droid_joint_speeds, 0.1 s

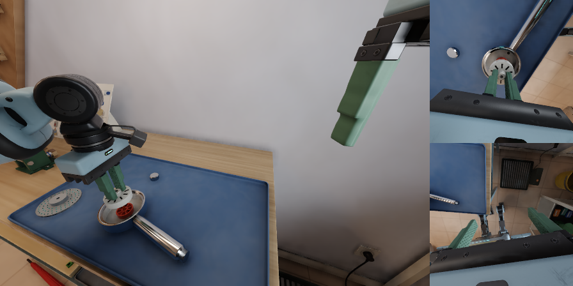R joints 170 40 -81 101 -47 115 -106, 387 -192 286, 0 0 -100, 0 -100 0, 110. L joints 141 47 -83 107 105 -104 -38, 494 230 90, -1 1 -100, -98 17 1, 17. Torso joints 239. Base. Camera 255 0 345, 88 0 -48, 0 -100 0

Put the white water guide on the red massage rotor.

[0.00, 0.00, 0.00, 0.00, 0.00, 0.00, 0.00, 0.00, -0.04, 0.01, -0.01, 0.03, -0.03, 0.03, 0.00, 0.90, 0.000, 0.000, 0.000, 0.00]
